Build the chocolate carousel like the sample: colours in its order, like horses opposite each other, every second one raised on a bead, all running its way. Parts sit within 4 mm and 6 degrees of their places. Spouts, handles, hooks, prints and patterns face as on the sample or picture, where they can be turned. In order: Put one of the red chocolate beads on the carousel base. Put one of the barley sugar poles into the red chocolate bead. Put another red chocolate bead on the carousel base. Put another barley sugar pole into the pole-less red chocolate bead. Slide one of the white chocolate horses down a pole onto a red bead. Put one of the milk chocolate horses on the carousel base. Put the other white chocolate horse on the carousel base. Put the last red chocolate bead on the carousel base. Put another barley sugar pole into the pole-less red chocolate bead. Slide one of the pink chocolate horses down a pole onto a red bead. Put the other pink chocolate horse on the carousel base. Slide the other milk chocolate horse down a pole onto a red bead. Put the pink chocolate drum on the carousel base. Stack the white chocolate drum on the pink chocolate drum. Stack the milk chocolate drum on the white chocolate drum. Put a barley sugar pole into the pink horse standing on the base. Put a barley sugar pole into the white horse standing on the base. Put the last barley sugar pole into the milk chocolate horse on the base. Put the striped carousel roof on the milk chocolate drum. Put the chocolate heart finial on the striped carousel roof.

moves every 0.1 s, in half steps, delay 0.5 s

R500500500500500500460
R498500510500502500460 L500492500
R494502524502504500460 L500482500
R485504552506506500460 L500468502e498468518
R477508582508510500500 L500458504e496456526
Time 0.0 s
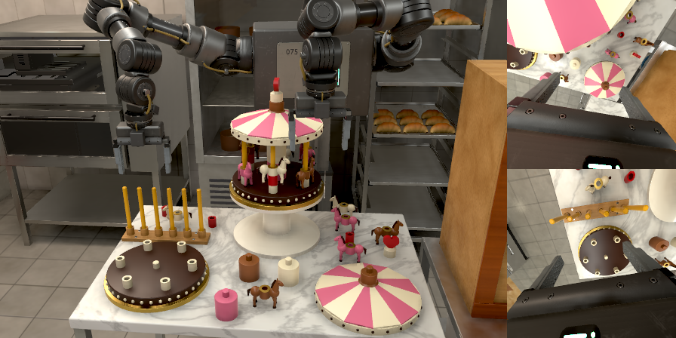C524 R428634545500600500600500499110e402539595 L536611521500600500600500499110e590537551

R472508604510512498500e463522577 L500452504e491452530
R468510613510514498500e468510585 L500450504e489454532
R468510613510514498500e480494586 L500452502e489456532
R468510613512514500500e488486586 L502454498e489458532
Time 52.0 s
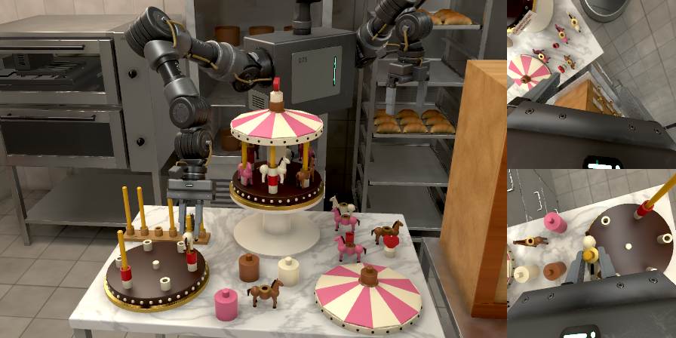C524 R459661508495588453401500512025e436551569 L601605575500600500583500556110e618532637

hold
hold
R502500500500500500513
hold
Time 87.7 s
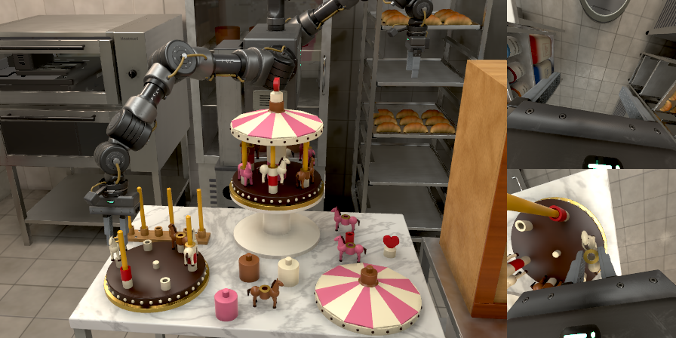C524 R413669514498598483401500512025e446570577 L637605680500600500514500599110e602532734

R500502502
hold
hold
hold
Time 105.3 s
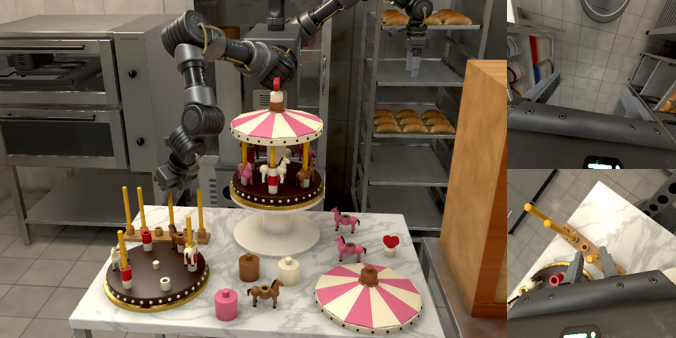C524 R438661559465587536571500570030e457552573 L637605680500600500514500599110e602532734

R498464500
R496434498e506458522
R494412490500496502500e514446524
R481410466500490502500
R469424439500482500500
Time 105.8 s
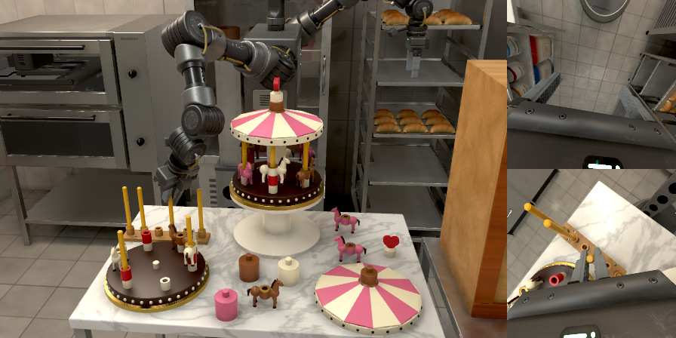C524 R438661559465587536571500570011e457552573 L637605680500600500514500599110e602532734

R457454419500476500500
R452480409500474500500
R455500419500476500500
R465508435500482500500
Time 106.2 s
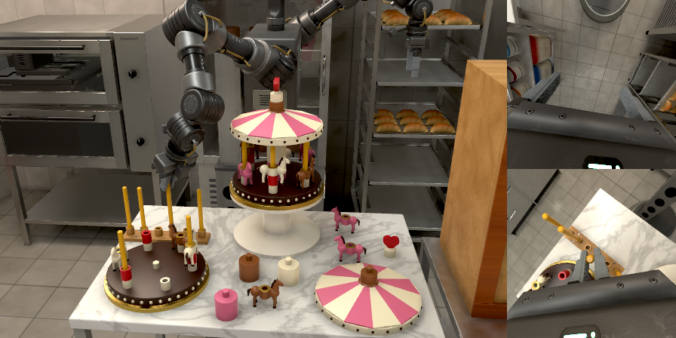C524 R437649558464587535571500571011e458544577 L637605680500600500514500599110e602532734

R477510460500488502500
R488512480498492502500
R496508494
hold
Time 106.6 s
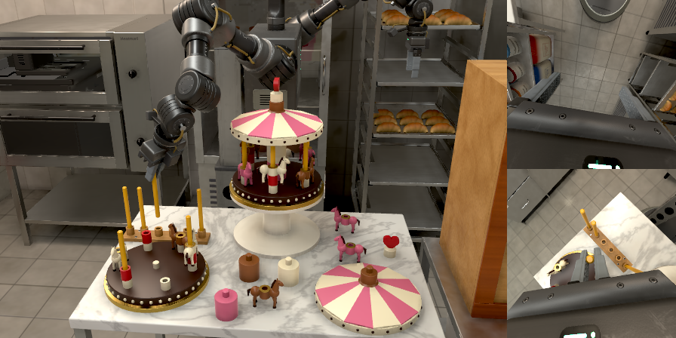C524 R430638544460587529559500581011e466541573 L637605681500600500514500599110e602532734

R498500500500500500500
hold
R500500500
R502504500
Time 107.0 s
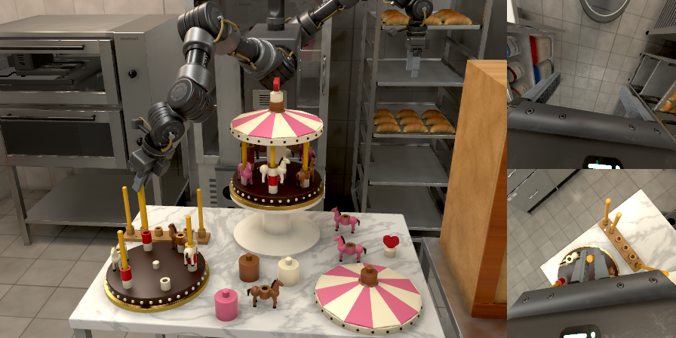C524 R425640534457587525551500586011e469546568 L637605680500600500514500599110e602532734

R502512500
R502524500502500500500
R500534500
R500542500
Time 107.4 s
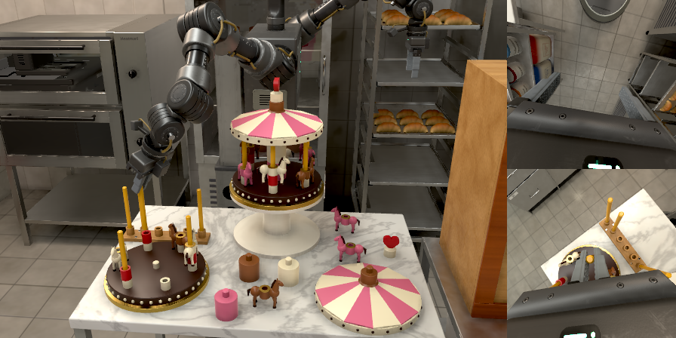C524 R425641533457587525551501586011e469547568 L637605680500600500514500599110e602532734

R500550500
R500546500
R500536500
R500522502
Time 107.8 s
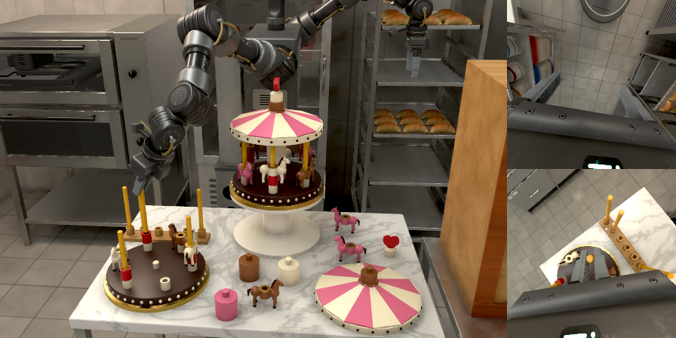C524 R425643533457587525551500586011e468548567 L637605681500600500514500599110e602532734

R500510502
hold
hold
hold
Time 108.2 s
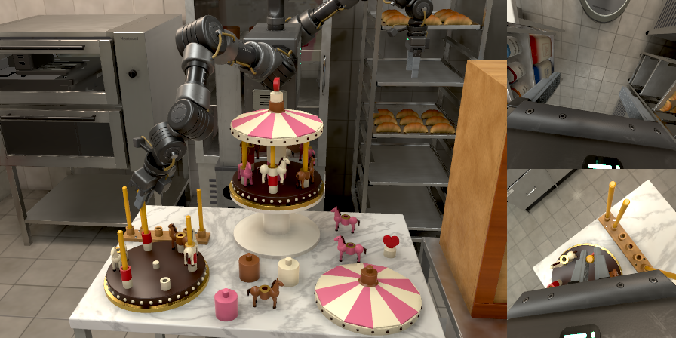C524 R425653533457586526551500586011e467555564 L637605680500600500514500599110e602532734

R500502500500500498513
hold
hold
hold
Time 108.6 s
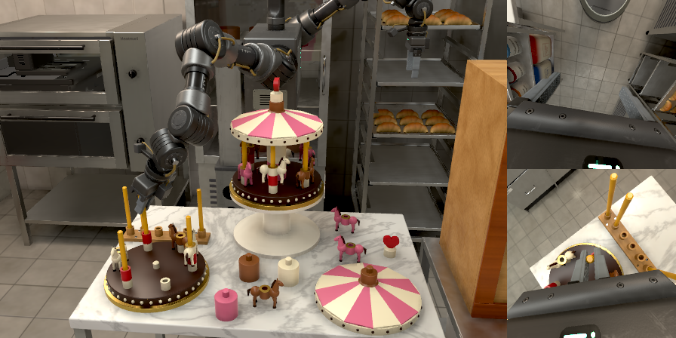C524 R425655533457586526551500586011e467557564 L637605680500600500514500599110e602532734

hold
hold
hold
hold
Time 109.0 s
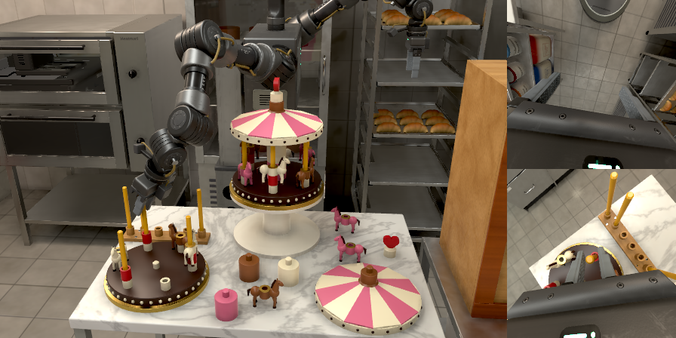C524 R425656533457587525551500586024e467557564 L637605680500600500514500599110e602532734

R500482500500500500520
R500462500
R502430500
R510408498
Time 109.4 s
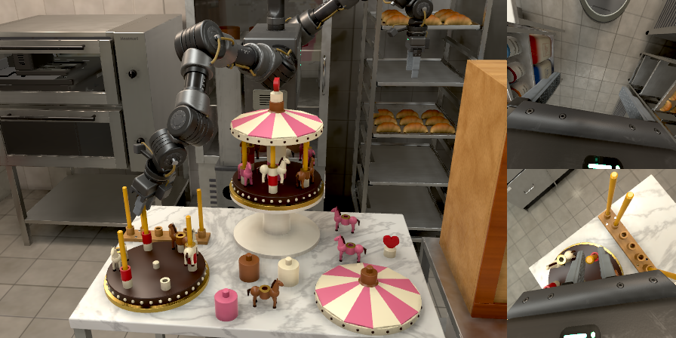C524 R425656533457587525551500586024e467557564 L637605680500600500514500599110e602532734

R530398493
R554406483500498500500
R578426473500496500500
R593448466
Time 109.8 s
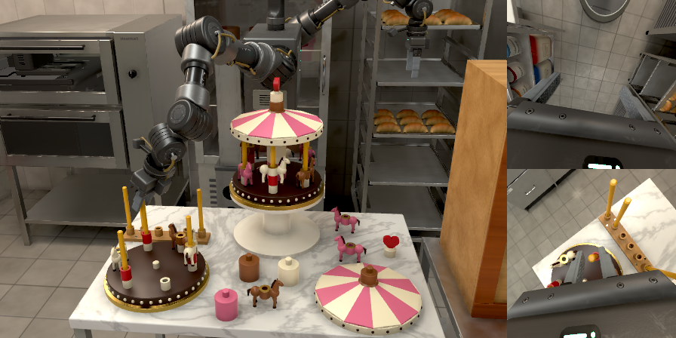C524 R425651533457587526551500586034e467554565 L637605680500600500514500599110e602532734

R603464462500496498500e564476483
R607476462e572482479
R607480464500496498500e572488479
R609482462e578490479
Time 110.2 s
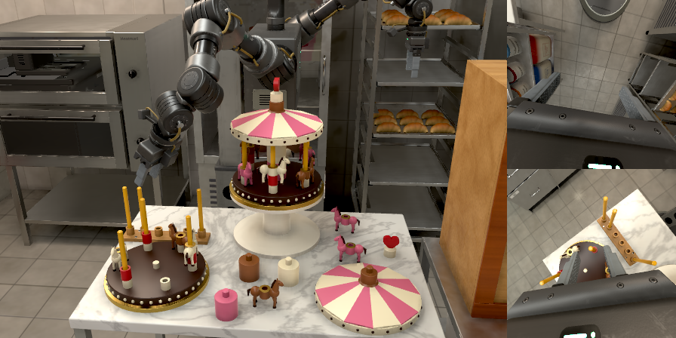C524 R433631531457587525550500587044e473542568 L637605681500600500514500599110e602532734

R611480462498496498500e582490481
R609482464498496498500e580494483
R609482466
R609482466500496496500e586504486
